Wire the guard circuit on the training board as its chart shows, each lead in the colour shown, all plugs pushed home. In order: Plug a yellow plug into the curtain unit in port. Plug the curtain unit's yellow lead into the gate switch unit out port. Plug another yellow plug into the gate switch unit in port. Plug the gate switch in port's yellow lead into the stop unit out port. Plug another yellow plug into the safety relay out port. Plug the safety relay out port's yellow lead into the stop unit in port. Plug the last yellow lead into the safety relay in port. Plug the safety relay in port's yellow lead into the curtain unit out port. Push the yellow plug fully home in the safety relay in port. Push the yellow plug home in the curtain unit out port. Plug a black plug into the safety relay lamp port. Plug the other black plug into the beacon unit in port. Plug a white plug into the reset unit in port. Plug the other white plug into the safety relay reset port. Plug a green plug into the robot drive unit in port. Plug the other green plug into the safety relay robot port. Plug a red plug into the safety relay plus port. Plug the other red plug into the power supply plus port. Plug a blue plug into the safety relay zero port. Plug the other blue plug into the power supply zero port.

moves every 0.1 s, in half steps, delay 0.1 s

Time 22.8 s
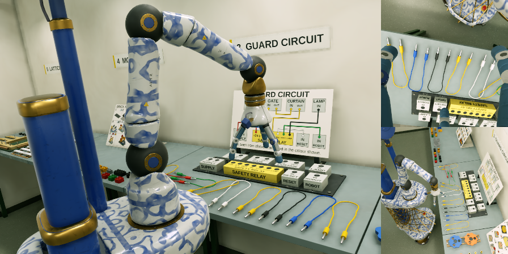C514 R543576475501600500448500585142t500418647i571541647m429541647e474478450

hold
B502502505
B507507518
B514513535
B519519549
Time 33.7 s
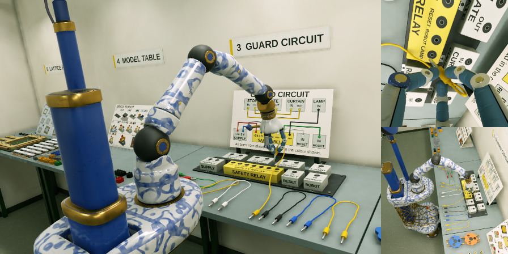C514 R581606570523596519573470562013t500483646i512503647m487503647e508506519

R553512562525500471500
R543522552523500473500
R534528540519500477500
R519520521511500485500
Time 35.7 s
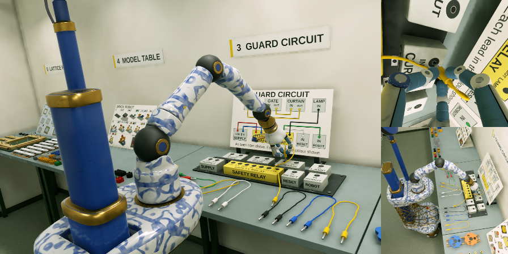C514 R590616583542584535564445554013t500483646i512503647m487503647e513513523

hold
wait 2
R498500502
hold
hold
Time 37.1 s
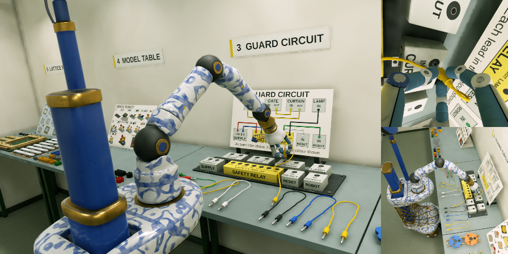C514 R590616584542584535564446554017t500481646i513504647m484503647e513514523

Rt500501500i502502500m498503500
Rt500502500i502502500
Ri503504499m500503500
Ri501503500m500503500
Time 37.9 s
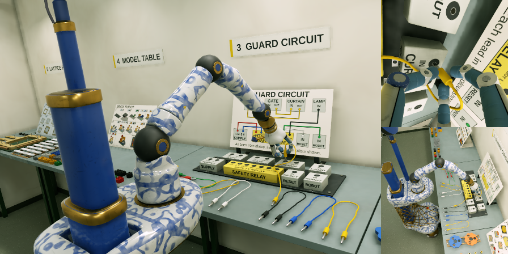C514 R590616584541584534564446554022t500481646i517509647m483509647e513514523

R504482506477500527500i500501500
R502484506477500527500
R504488506477500527500
R504492504479500525500
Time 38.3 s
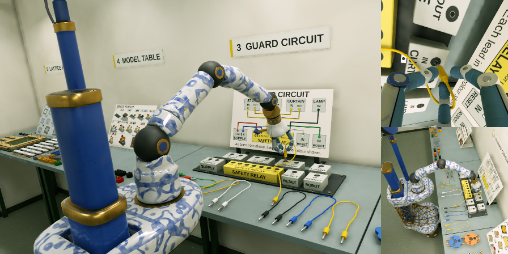C514 R590613584522596519573471562022t500481646i517509647m484509647e517524529

R500496502489500515500
hold
hold
hold
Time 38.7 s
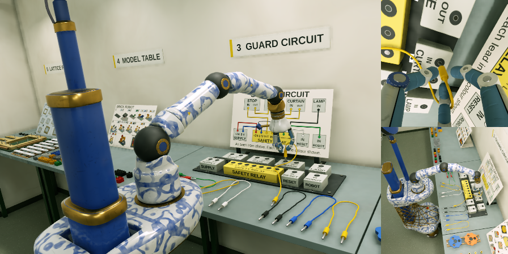C514 R590612584513598511575482563022t500481646i517510647m484509647e519530530

hold
hold
R504498498t500502501i497498500m503499500
R508498494t500504501i495497500m505497500
Rt500505500
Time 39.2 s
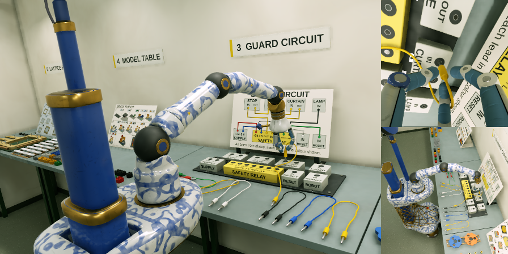C514 R591612584514598512575482563017t500483647i515508647m486508647e519530529

Rt500506500i495497500m505497500
R498500498t500504499i495497498m504498498
R498502496t500510495i488493493m512493493
R498504496t500502499i497498499m503499499
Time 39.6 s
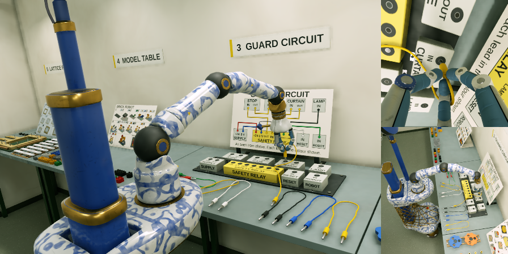C514 R591612583513598512575482563006t500489646i510505646m491505646e519529529

R498508498t500504498i492497496m507497496
R498514498t500507497i487494493m512494493
R498522498i488494493m512494493
R498526500t500503499i492497496m509497496
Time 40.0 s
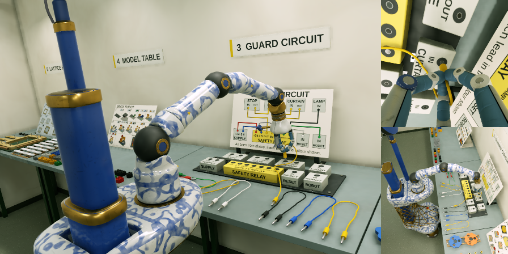C514 R590614583514598512575482563000t500494644i508503645m492503645e519529529

R500526500t500502499m508498497
R498530498i493498497
R498536500t500501499m507498497
R498528500
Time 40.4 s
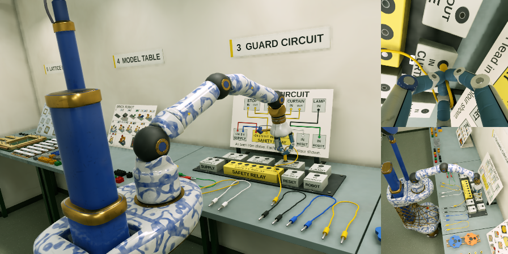C514 R590617583514598512575481563000t500494644i509503645m492503645e520530529

R498516500i493498497
Rt500500501i494498498m506498498
hold
Rt500501500i495499498
R498512500t500496500i498501499m502501499
R498508500t500489501i506505501m495505501
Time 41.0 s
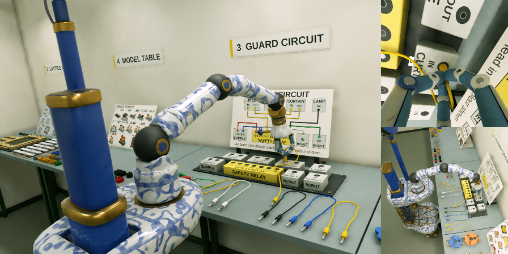C514 R591618583514598512575481563002t500493644i509504645m491503645e520531530

R498504500t500485502i510507502m490508502
R498500500t500488502i511507502m489508502
R500492500i507505501
R500486498498498500500i503502500m496502500
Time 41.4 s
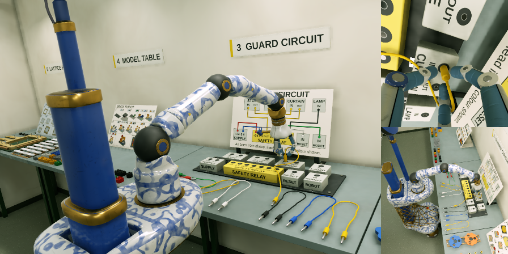C514 R590618583513598512575482563026t500478647i518510647m482510646e520531530

R495466486496498504500
R487444471494496506500m499500501
R476448449490494510500m500500501
R467466432487492515500m501500500
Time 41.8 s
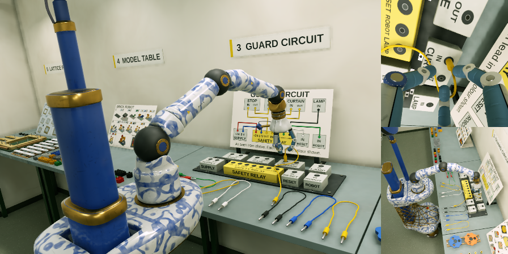C514 R587609576509599508574488566031t500477647i520511647m479512647e518524527

R460480420483490519500e489460481
R458490412481490521500e491468482
R460502418477490523500
R467512430475490525500
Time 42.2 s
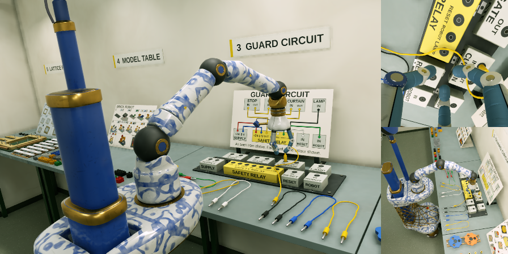C514 R579606561497600497570504571030t500477647i520511647m480512646e516517523

R473524445473494525500
R480530457471496525500
R484536467469496526500
R484540469469496526500
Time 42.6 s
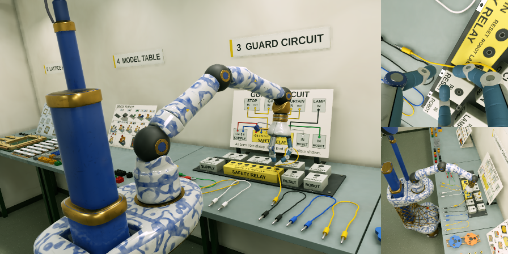C514 R573612548478594475562534570030t500477647i520511647m480512646e521527525

R484542469471496525500
R484544467473496523500
R484548465475496521500
R482548463479496517500
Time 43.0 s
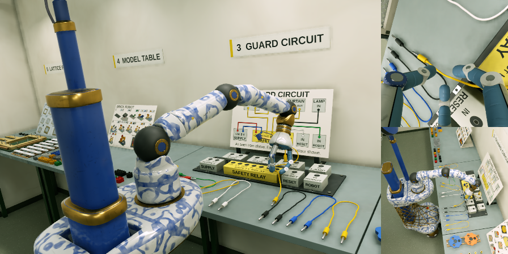C514 R569622540463582456552558563030t500477647i520511647m480512646e527545528

R489530477488498511500
R496510492
hold
hold
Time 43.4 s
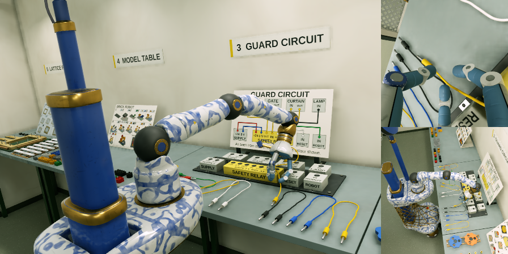C514 R568626537460578451549563560030t500477647i520511647m480512646e528550528

R493508470500494498500
R485516439502488498500
R481518429504486498500
R483520433504486498500
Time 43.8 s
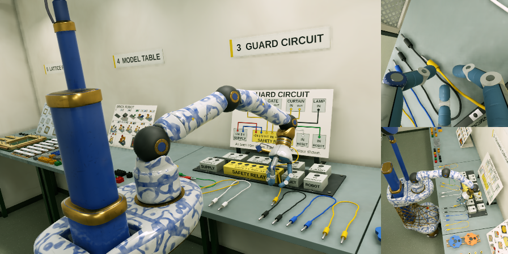C514 R566628529463578450546562563030t500477647i520511647m480512646e526542527

R487520445502488498500
R490520458502492498500
R495522474500496498500
R497520488
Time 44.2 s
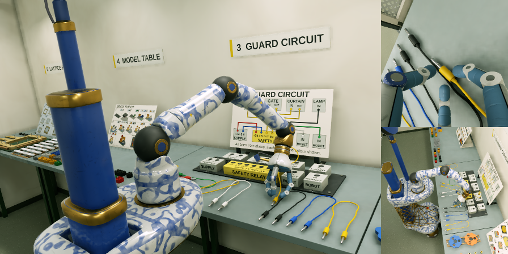C514 R563634517468580449542560568030t500477647i520511647m480512646e525533525

R498518496
R500514498
R500510498
Ri500503501
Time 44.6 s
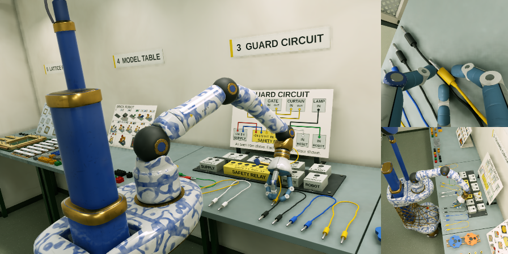C514 R563636517469580448542560568027t500477647i519508646m481509645e525535525

Rm498504502
Ri501505502
Rt500503500i499503502m500503502
R500504500t500506500i496501502m502501502
R500502504i496501501m503501502
Rt500506500i495500501m504500501
Rt500506500i494500500m505500500
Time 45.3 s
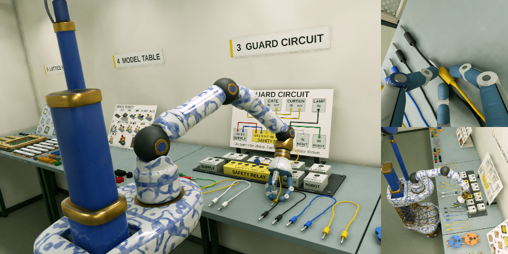C514 R564636517469580448542560568020t500483647i516507647m483507646e525535526

R500502500t500506500i495499500m505499500
Rt500506500i495499500m505499500
Rt500503499i496499499m503500499
Rt500507496i491496495m508497496
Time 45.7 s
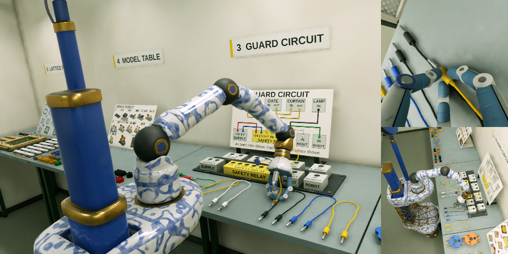C514 R564636517469580448542560568012t500488648i513506647m486506647e525535526

Rt500508496i490496495m510496496
Rm509496496
hold
hold
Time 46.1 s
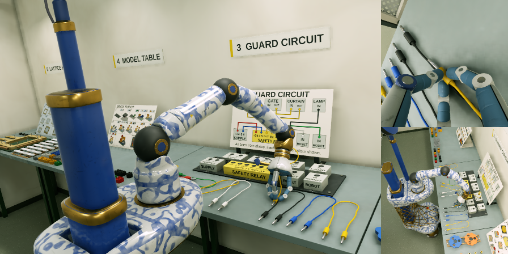C514 R564636517469580448542561568009t500490646i512505647m487506647e525535526

Rt500497499
hold
Rt500497499m509497496
Rt500496499i492499497
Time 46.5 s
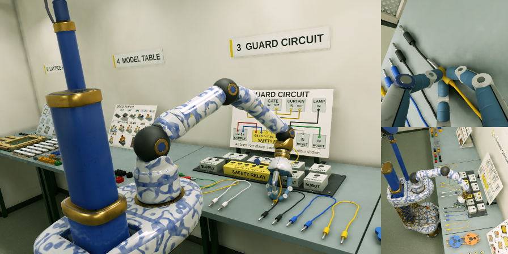C514 R564636517469580448542561568010t500488646i512504646m487505646e525535526

Rm508499497
Rt500495501m507499497
hold
hold
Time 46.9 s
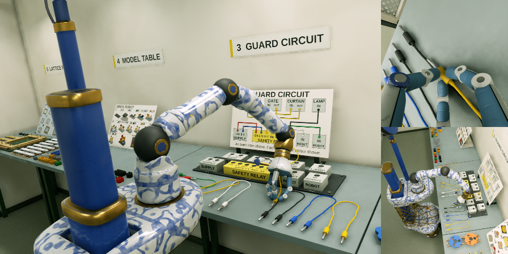C514 R564636517469580448542560568013t500483645i512503647m487504646e525535526

hold
R500486504502500498500
R501468512506500496500
R503450522512502493500
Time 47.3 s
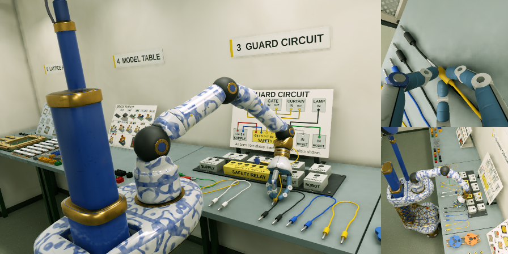C514 R564633519470581450543558569014t500481646i512503647m487504646e524532525

R504436532516504491500
R506420542517504489500
R506410548519504487500
R506406548521504487500
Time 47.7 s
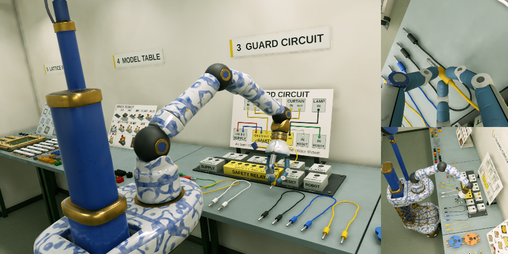C514 R565617528476589462549545575014t500481646i512503647m487504646e518518522

R506404548521504487500
R506402548519506487500
R506402550519506487500
R506402550519504487500
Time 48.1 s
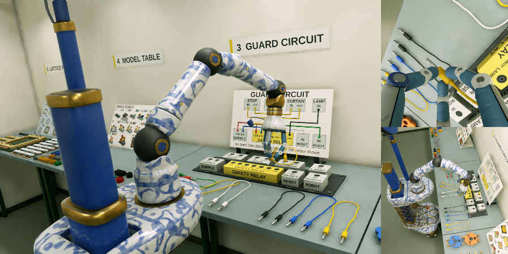C514 R566598537484596475555529578014t500481646i512503647m487504646e512508517

R506404550519504487500
R507412554519504487500
R509420562521504485500
R510434574521504485500
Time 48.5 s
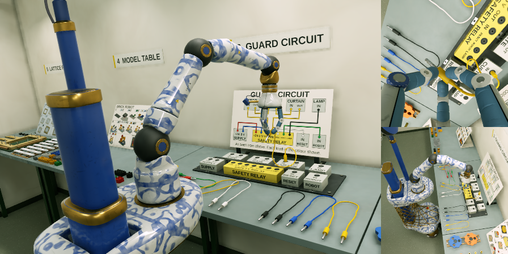C514 R568576551495600493560509579014t500481646i512503647m487504646e504498513

R512448584521504485500
R515462593521504483500
R517468599521506483500
R515470601523506483500
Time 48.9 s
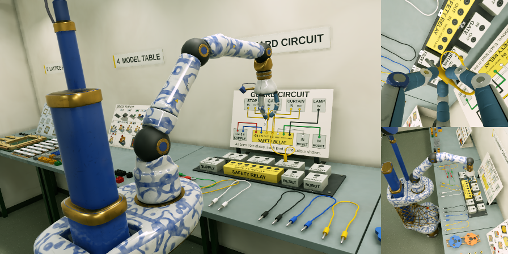C514 R571567569506600506562492578014t500481646i512503646m487504646e503499515

R517474601523504481500
R515478597521504481500
R514490591517504483500
R514512575514502489500
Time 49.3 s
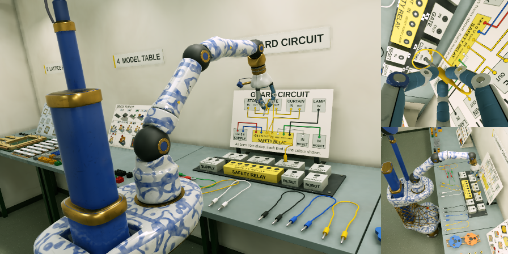C514 R575561593520596521563471572014t500481646i512503646m487504646e504506524

R511538556508502494500
R508568532500502500500
R505590516496500504500
R504602506492500506500
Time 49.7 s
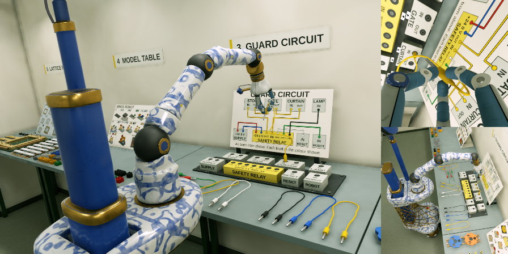C514 R576572601521595523563469571014t500481646i512503646m487504646e506512528

R502606502492500506500
R500604500492500506500
R500596498
R498580496504500498500e494506508
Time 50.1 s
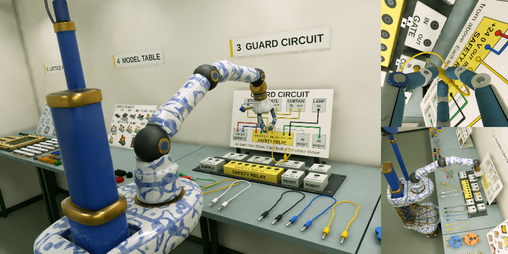C514 R577594602516597517565477573014t500481646i512503646m487504646e510522533

R496562492512500491500
R494542490517500483500
R492530490523500479500
R489524488527500475500
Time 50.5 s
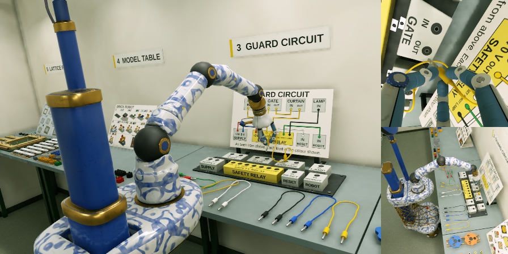C514 R576608601526592529561461569014t500481646i512503647m487504646e506516532

R489520488527500475500
R494510492517500485500
R498502496
R500500500
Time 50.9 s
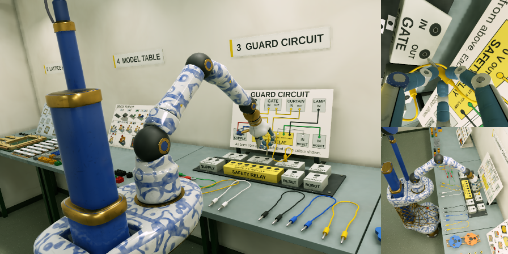C514 R575611599536584540556446563014t500481646i512503647m487504646e505511528

hold
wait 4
R500498498
hold
hold
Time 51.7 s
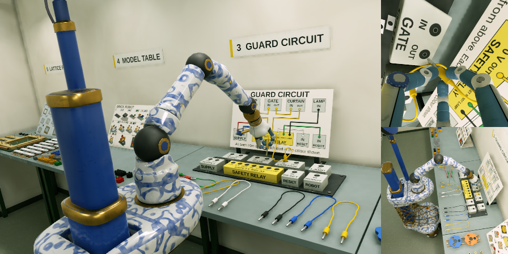C514 R575610599536584540556446563014t500481646i512503647m487504646e505511528

hold
R500510500
R502520500
R502520500
